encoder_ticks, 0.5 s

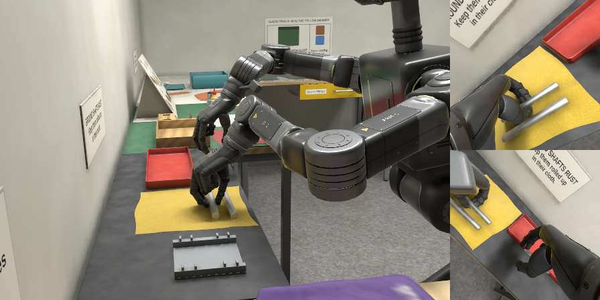R joints 110 47 -96 117 -115 66 -121, 516 -131 882, 0 0 -100, 96 29 0, 33, tips 15 23 124, 23 70 126, 7 70 125, -10 40 66, -21 39 59. L joints 85 32 -80 110 43 -89 78, 536 79 815, 0 0 -100, -100 -5 0, 11, tips 15 -33 124, 24 -59 125, 6 -59 125, -10 -43 56, -22 -41 51. Torso joints 179. Base. Camera 571 1098 1212, -7 -96 -26, -100 8 -3
3295,2586,950,3378,739,2803,677,33,15,23,124,23,70,126,7,70,125,-10,40,66,-21,39,59,3020,2407,1138,3295,2540,1040,2930,11,15,-33,124,24,-59,125,6,-59,125,-10,-43,56,-22,-41,51,179,0,0,2048

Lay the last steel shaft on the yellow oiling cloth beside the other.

3295,2586,950,3377,739,2803,676,32,15,23,124,24,70,125,7,71,125,-10,40,66,-20,39,59,3020,2407,1138,3295,2541,1040,2930,18,15,-31,124,24,-63,125,6,-63,125,-11,-42,56,-21,-41,52,179,0,0,2048
